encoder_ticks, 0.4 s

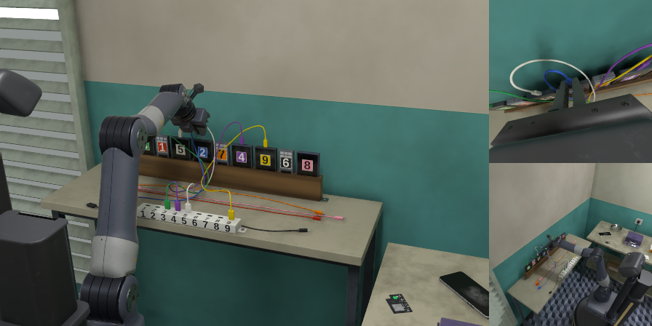R joints -6 30 54 -7 51 10, 709 49 1037, 71 -2 -70, -2 -100 1, 10. Torso joints 305. Base. Camera -868 -686 1639, 87 32 -38, 34 -94 -2
1977,2388,2668,1964,2626,2159,10,305,0,0,2048

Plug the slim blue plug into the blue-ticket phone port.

1978,2386,2688,1962,2608,2169,0,305,0,0,2048
